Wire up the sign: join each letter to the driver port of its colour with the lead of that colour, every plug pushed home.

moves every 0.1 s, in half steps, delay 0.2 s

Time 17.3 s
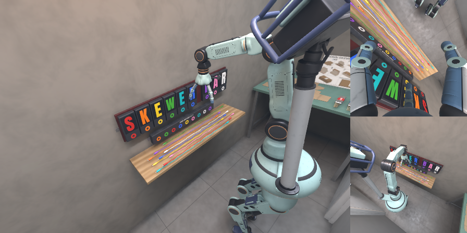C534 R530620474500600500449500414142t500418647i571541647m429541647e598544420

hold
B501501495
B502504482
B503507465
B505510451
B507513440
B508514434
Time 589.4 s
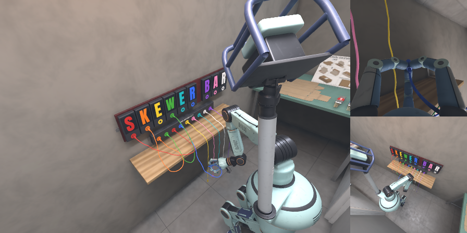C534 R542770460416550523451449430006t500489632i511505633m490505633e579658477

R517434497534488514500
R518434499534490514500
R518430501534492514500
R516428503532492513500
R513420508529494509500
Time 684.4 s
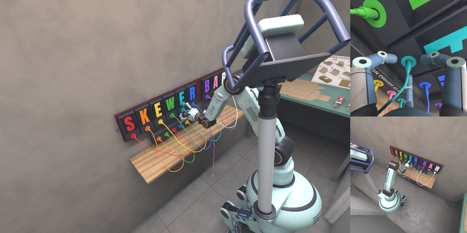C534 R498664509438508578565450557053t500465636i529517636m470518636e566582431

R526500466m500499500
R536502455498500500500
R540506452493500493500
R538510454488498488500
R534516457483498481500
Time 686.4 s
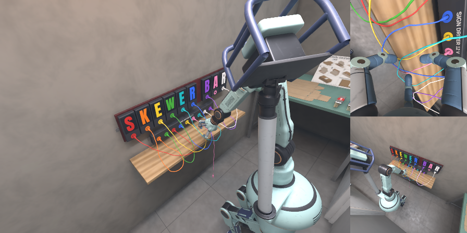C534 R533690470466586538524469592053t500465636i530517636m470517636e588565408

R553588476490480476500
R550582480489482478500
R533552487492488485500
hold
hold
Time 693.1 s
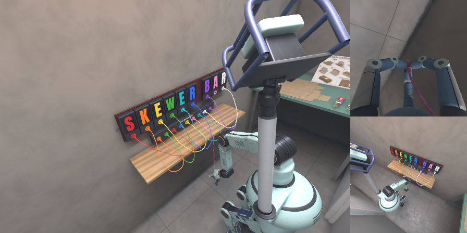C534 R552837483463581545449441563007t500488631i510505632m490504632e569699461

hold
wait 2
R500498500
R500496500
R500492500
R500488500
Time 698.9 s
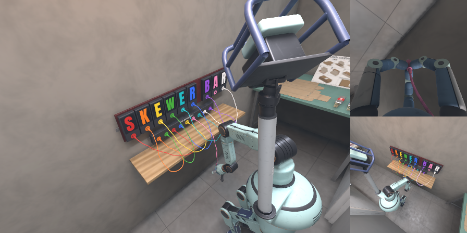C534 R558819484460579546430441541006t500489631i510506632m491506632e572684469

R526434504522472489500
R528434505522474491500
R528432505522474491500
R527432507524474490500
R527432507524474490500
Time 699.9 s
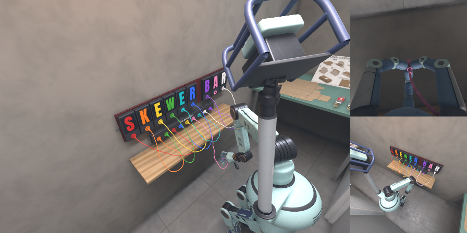C534 R573781487450567555414455476006t500490631i510506632m491506632e593656480

R528432505530482489500
R526434504530484489500
R526436504530484489500
R526436504533484487500t500520482
R526436504533486487500
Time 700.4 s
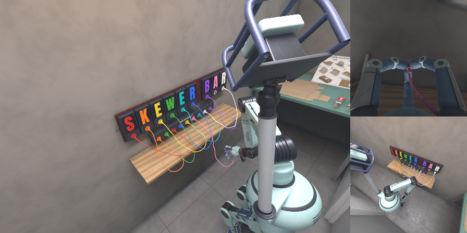C534 R580762488446557562417475451006t500489632i510505633m490505633e604645480

R526438504531488487500
R525436506531490487500
R522428512531490487500
R520428515527490486500
R512456512515494492500
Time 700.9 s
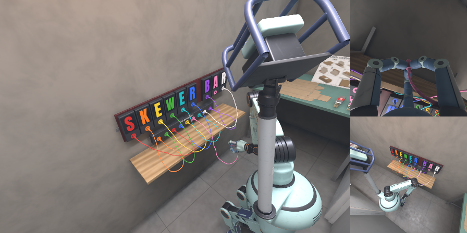C534 R587745489445546569422500438006t500489632i510505633m490505633e615635478

R503484505507498497500
hold
hold
hold
hold
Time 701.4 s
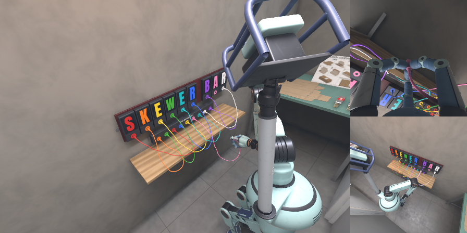C534 R590733492444539573426517435006t500489632i510505633m490505633e619627476

hold
hold
R510458516511496494500
R517416531521494485500
R519402534525492482500
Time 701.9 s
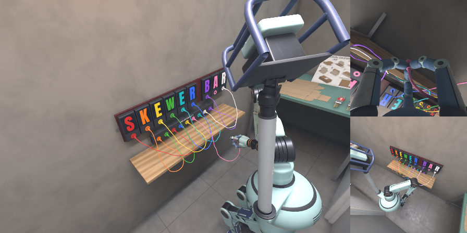C534 R590733492444539573426516435006t500489632i510505633m490505633e619627476

R517402533527490482500
R517406533529490483500
R518408536530492479500
R517408533530492479500
R515412531530492479500
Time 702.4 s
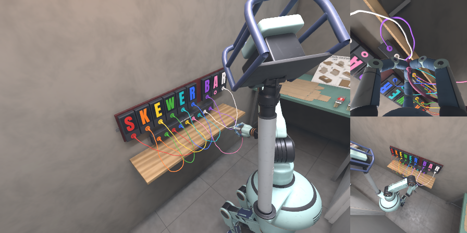C534 R595708501444531577436543436006t500489632i510505633m490505633e620603464

R517416531528492478500
R517416531528492478500
R515418531528492476500
R515420531528494476500
R513424531528494476500
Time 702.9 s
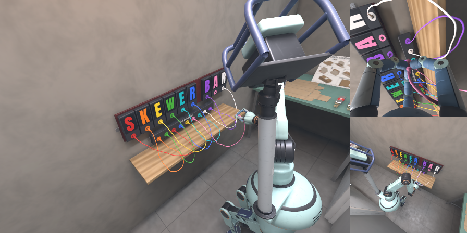C534 R600684510443521580452570447006t500489632i510505633m490505633e617586450

R509430532528494476500
R497446544526492476500
R482466560526490476500
R467486576526488478500
R455502586524488478500
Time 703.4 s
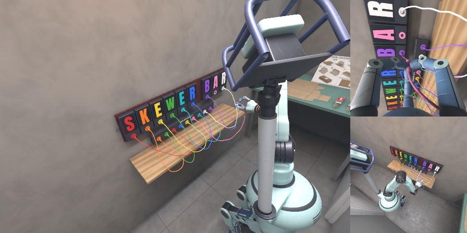C534 R602664519442514580475591466006t500489632i510505633m490505633e613577440

R449510589526490478500
R447510588528492478500
R447510588528494478500
R449510587525496482500
R455508576518498487500
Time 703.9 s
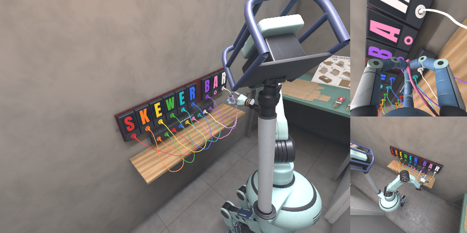C534 R591663540436508576496599486006t500489632i510505633m490505633e610586451

R460506560512500492500
R471504538507500497500
R484502522
R492500511
hold
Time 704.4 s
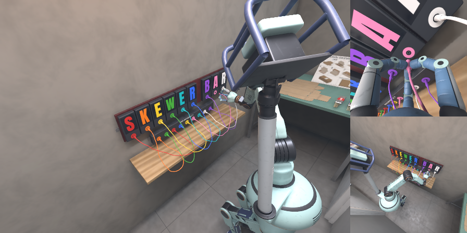C534 R578665560434503575509599504006t500489632i510505633m490505633e605595460

hold
hold
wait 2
R495500505498502498500t500523479i470483465m530483464
R488500510497504495500t500524478i469483463m531483462
R483500517495504495500
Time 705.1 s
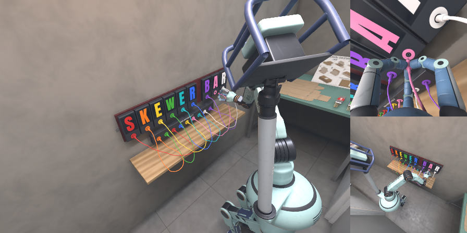C534 R577665562434503575509599504006t500489632i510505633m490505633e605596460

R480500521495504495500
R482500521
R485500520
R485500518
R483500519
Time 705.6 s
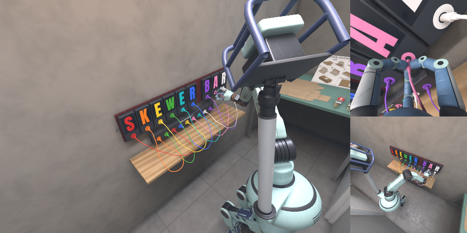C534 R573665566437508577513599501006t500490632i510506633m490505633e602596460

R482502521
R485502518
R487502518
hold
hold
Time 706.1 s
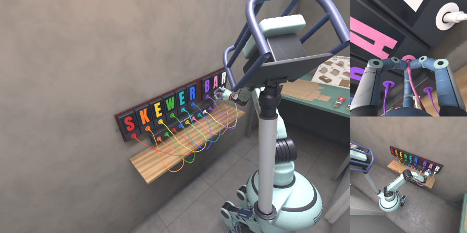C534 R571665568437508577513599501006t500490632i510506632m490505633e601597461

R495500507
R500500498
R503500496
hold
hold
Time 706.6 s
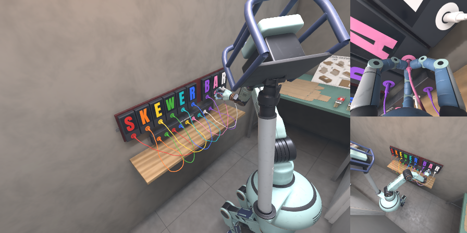C534 R571665568437508577513599501006t500490632i510506633m490505633e601596460

Rt500513490i481489484m520489484
Rt500499500i499500500m501500500
Rt500498500i501501500m499501500
R500498498t500496500i503502500m497502500
Rt500490500i508505499m491506499
Rt500482501i517510498m482511498
Ri514508499m486509499
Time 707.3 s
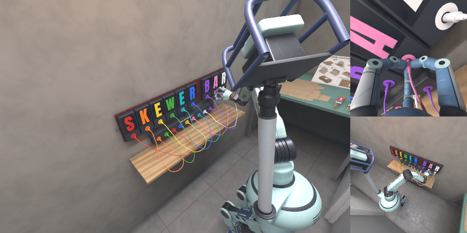C534 R572665568437508577513599501011t500487633i512507634m488506634e602596460

Ri508505500m492505500
Rt500498499m499501500
hold
Ri499500500
hold
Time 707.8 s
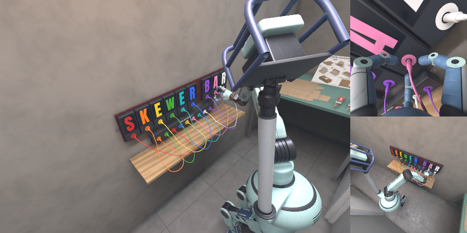C534 R572665568437508577513599501045t500470633i527516632m474515632e602596460

R503500496
R510500489
R520500477
R528500464
R538498454
R543492446
R549488439
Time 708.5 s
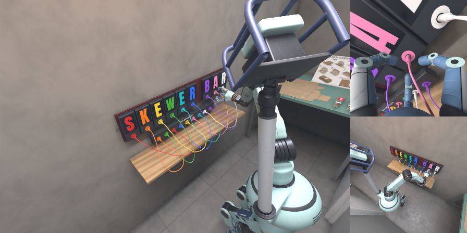C534 R576665563437508577513599501044t500470633i526516632m474515632e603594458

R552482434
R556482432
R559486429
R559488429
R556490432
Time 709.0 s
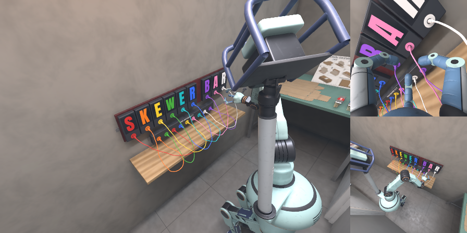C534 R589661546437508577513599501044t500470633i526516632m474515632e609585450

R546492443
R531494461
R518496479
R508498491
hold
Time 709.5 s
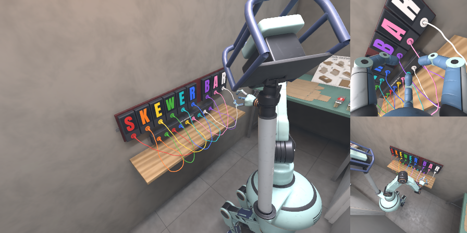C534 R602659530437508577513599501044t500470633i526516632m474515632e615580443

hold
hold
hold
hold
hold
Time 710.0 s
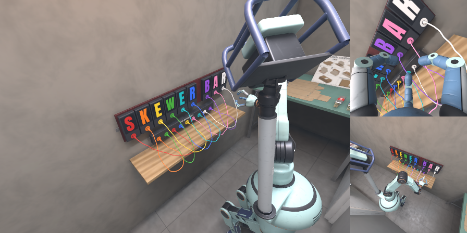C534 R603658528437508577513599501044t500470633i526516632m474515632e615579442

hold
hold
hold
hold
hold
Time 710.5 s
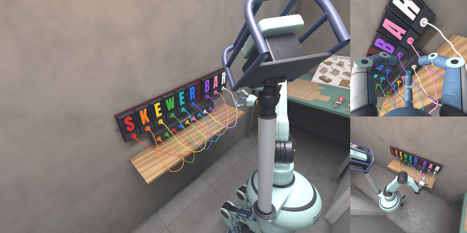C534 R603658528437508577513599501044t500470633i526516632m474515632e615579443

done
